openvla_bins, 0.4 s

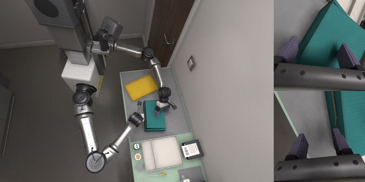R 10 185 1117, 9 3 100, 100 -2 -9, 59. L 195 169 1168, -4 90 43, -83 21 -52, 90. Base. Camera 1220, 6 -41 -91

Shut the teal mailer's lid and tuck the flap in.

153 150 107 165 135 181 82 124 131 133 128 164 110 245 128 128 128
